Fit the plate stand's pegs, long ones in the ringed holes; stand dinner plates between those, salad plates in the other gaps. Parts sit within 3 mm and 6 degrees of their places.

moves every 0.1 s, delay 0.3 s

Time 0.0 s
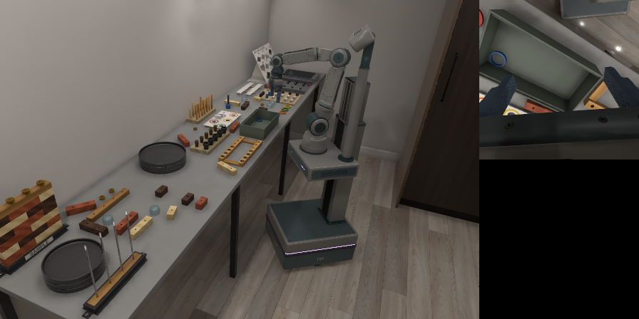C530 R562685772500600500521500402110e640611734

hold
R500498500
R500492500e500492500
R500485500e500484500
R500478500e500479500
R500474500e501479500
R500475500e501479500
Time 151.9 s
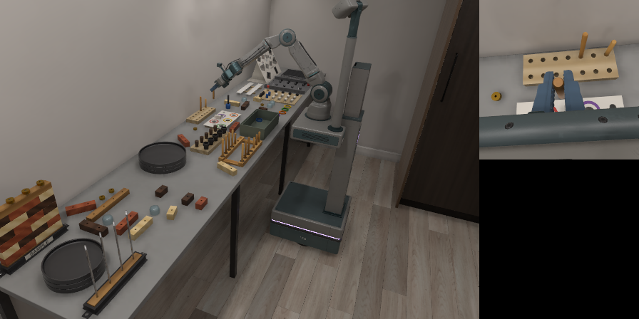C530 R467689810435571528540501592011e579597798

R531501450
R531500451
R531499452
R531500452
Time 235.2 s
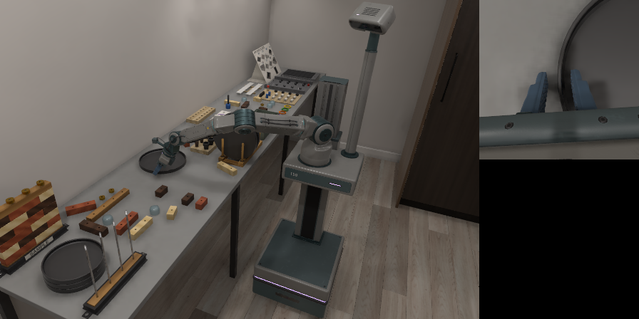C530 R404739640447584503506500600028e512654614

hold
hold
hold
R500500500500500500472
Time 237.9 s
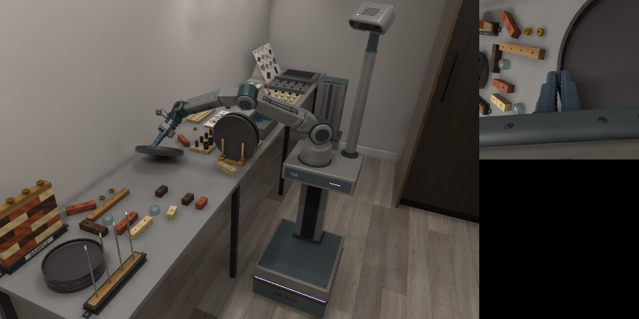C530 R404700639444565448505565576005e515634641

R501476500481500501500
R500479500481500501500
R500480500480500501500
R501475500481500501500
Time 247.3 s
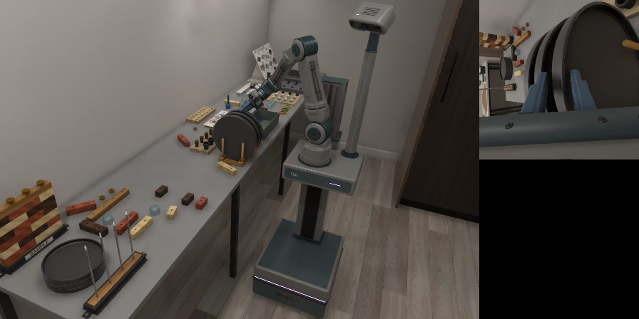C530 R509678696425554461525577559028e577584661

R501500502
hold
hold
hold
hold
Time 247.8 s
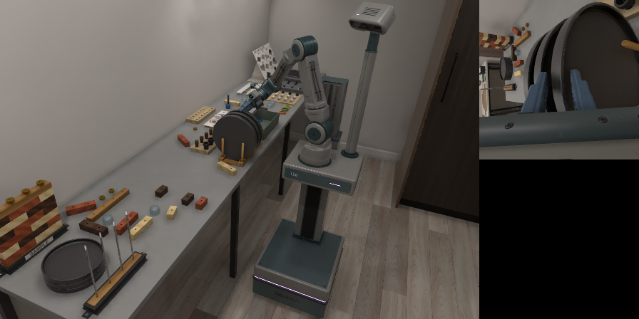C530 R509678697425554461525577559028e577584661

hold
hold
hold
hold
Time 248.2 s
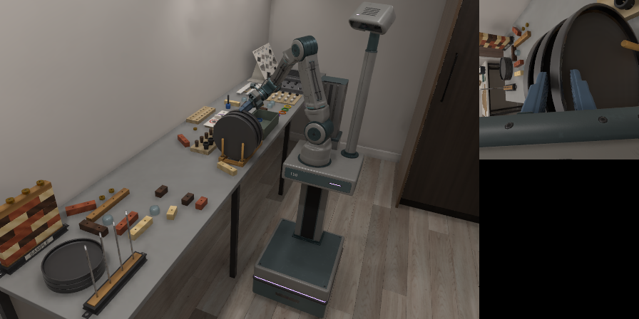C530 R509678697425554461525577559028e577584661

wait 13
R500500499
R499500497
hold
R499499498
hold
hold
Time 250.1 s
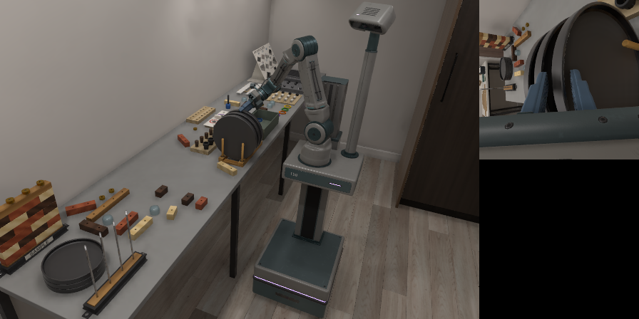C530 R509678696425554461525577559028e577584661

R500500499
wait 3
R501500501
R501500502
hold
R500500501
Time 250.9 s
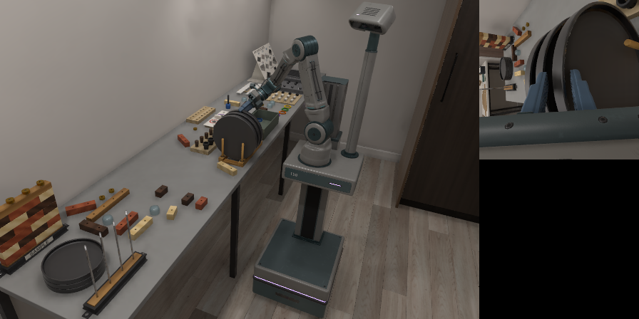C530 R509678696425554461525577559028e578584661

hold
hold
hold
hold
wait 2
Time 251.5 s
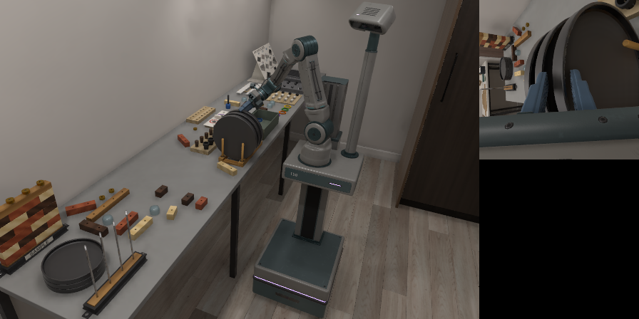C530 R509678696425554461525577559028e578584661

hold
hold
hold
hold
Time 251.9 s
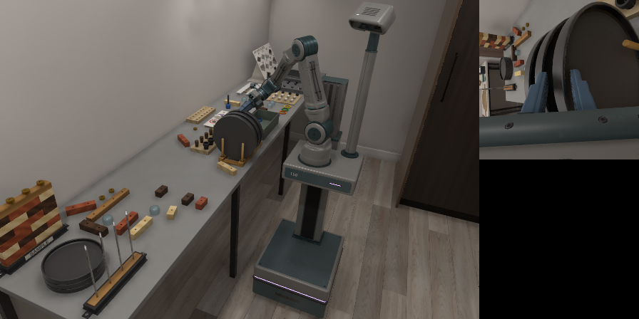C530 R509678696425554461525577559028e577584661

hold
hold
hold
R500500499
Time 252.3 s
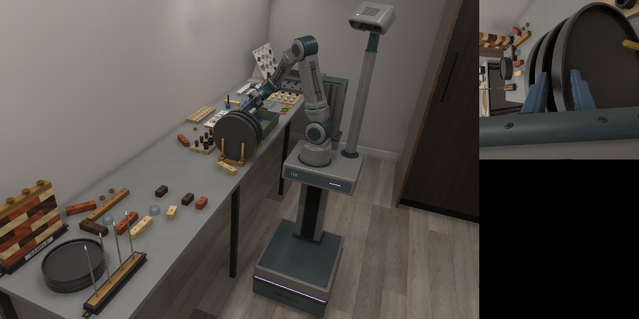C530 R509678696425554461525577559028e578584661

R499500498
R499499497
R499499497
hold
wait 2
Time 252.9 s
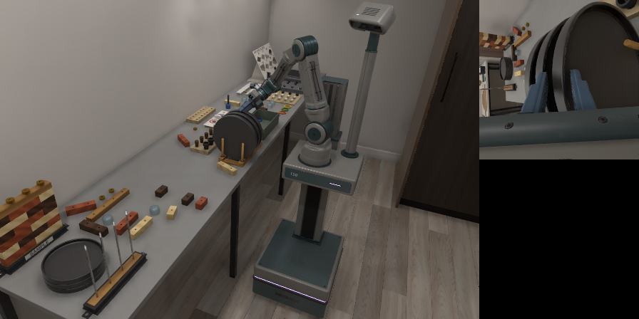C530 R509677695425554461525577559028e578584660

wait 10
R501498502
R502495505
R503492509
R505488512
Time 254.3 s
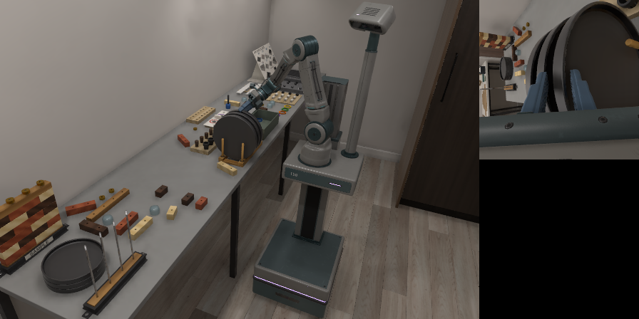C530 R509677695426554461525577559028e578584660

R508483516
R511478519
R517472522
R521466523
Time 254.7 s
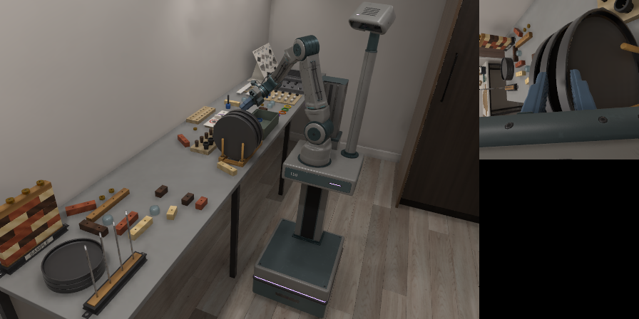C530 R511672700426554461525577559028e580583660

R521461520
R517460516
R510464510
R505472505
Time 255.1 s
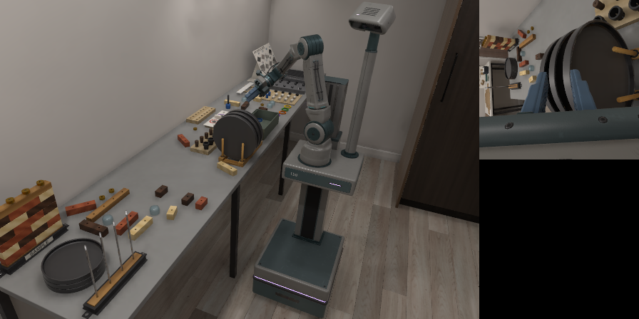C530 R520658709426554461526577559028e585582659

R501484501
hold
hold
hold
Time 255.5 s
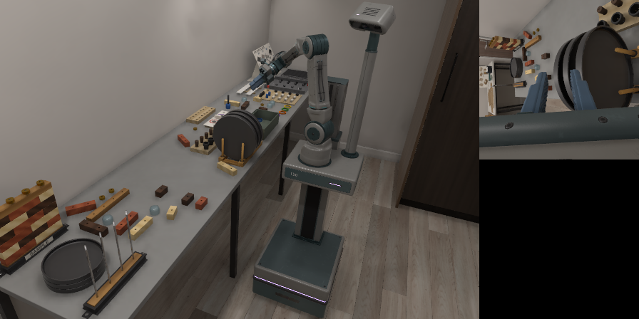C530 R523647712426555461526577559028e589581656

R500500500
B503500500
B509500500
B516500500
B522500500
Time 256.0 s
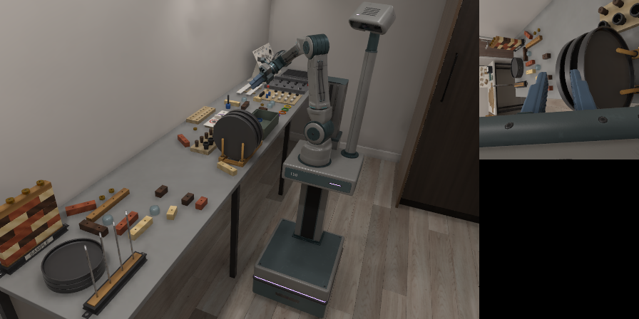C530 R523646712426554461525577559028e589581656

B528500500
B534500500
B540500500
B545500501
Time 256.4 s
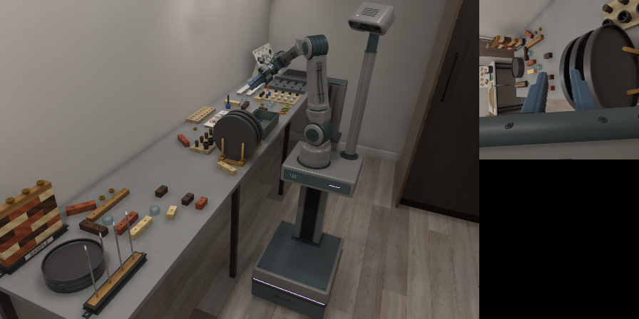C530 R520646705426554461525577559028e585581648

B550500501
B555500501
B559500500
B563500500
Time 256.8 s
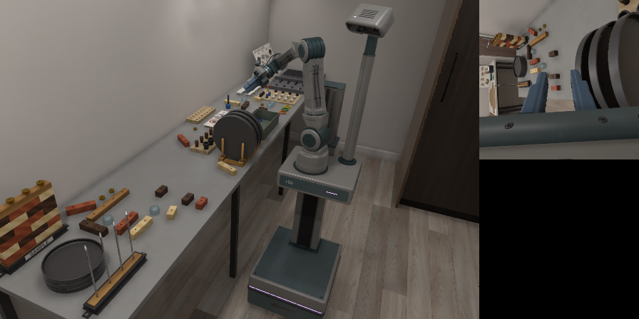C530 R512646689426554461525577559028e578581631

B566500500
B569500500
B572500500
B574500500
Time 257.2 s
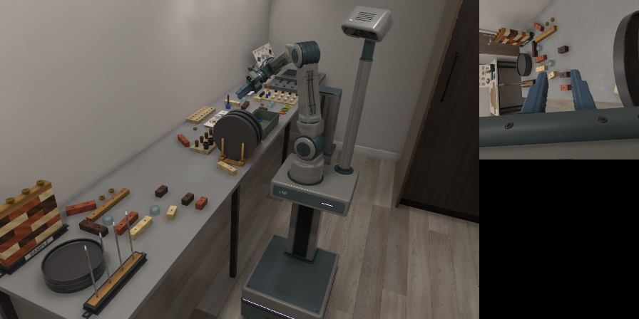C530 R502646666426554461525577559028e567581607

B575500501
B575500501
B576500501
B575500500
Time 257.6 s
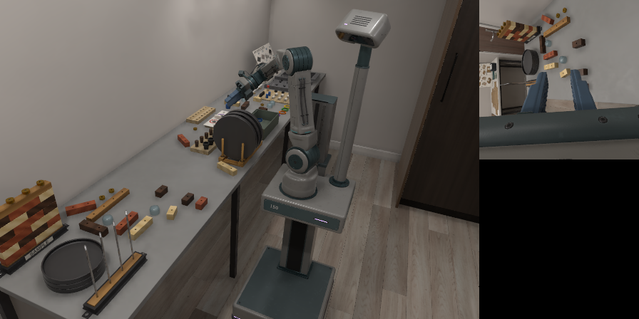C530 R489646638426554461525577559028e554581579

B574500500
B573500500
B571500500
B569500500
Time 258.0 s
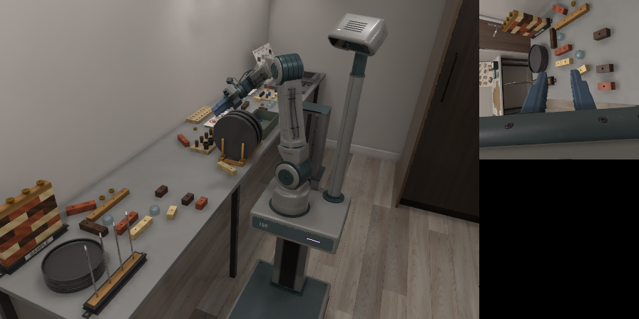C530 R476646609426554461525577559028e541581550

B565500500
B562500501
B557500501
B553500500
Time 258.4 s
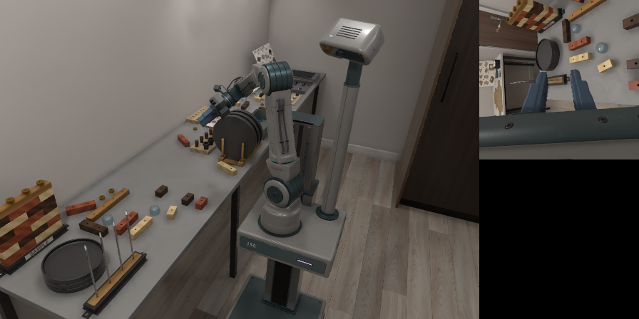C530 R464646582426554461525577559028e529581524

B548500500
B544500500
B538500500
B532500500
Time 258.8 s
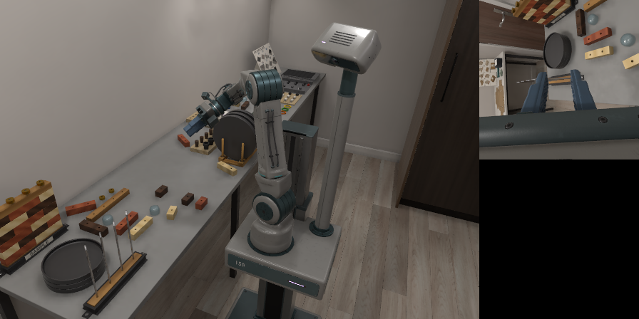C530 R454646560426554461525577559028e519581503

B525500500
B519500500
B513500500
B507500500
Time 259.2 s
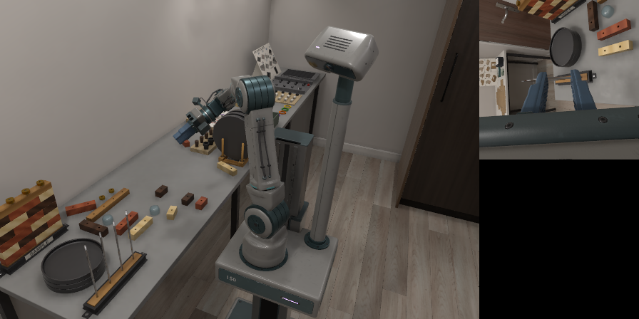C530 R447646546426554461525577559028e514581490

hold
hold
hold
hold
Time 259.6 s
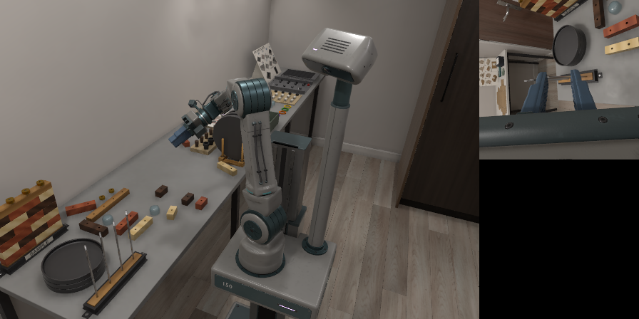C530 R445646541426554461525577559028e512581486

hold
R499500500
R495499501500501500500
R488498501500502501500
R479496502501504502500
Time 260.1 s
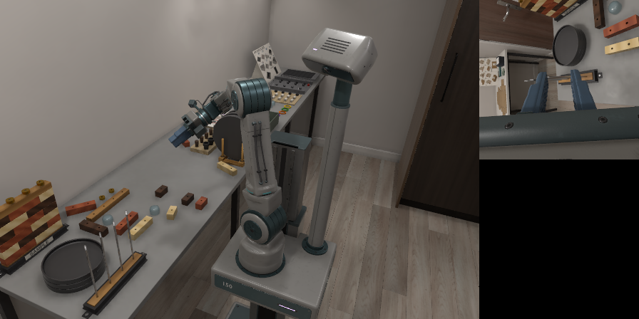C530 R446646542426554461525577559028e512581487

R470495502501506502500
R462492502500507503500
R455489501500509504500
R448486499499511505500
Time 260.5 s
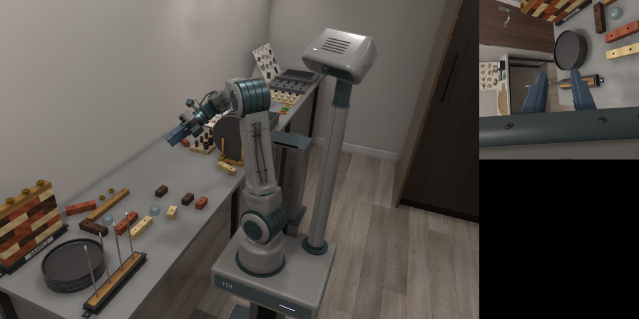C530 R439645543423553464526577558028e511581486

R442483495497512507500
R436480492495514508500
R433477487493515508500
R432474480490516508500
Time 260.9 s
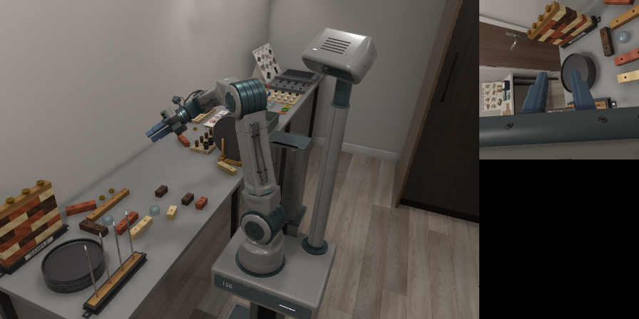C530 R419641543416548475529579554028e507581485

R432473474486517509500
R434473467482518509500
R440474462478520508500
R449478461473521506500
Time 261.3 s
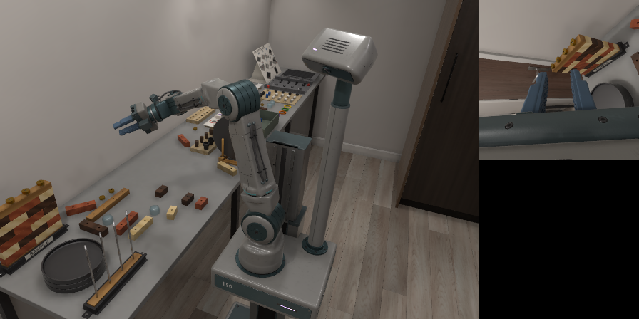C530 R391631538407536489530588538028e501582482

R461482466468524504500
R473488474463527503500
R486493483460529503500
R496500491459531502500
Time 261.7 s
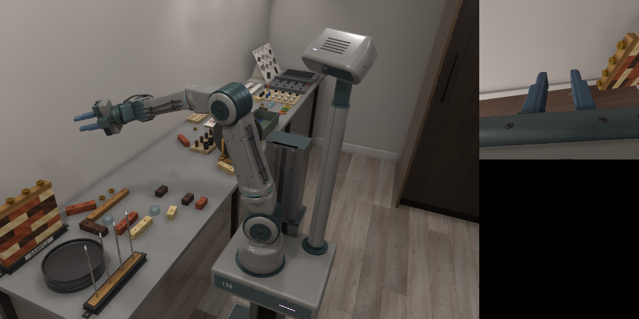C530 R366621524403525506525597497028e497583477

R501507500460533501500
R502513505464534499500
R503520508468533497500
R505525508471532495500
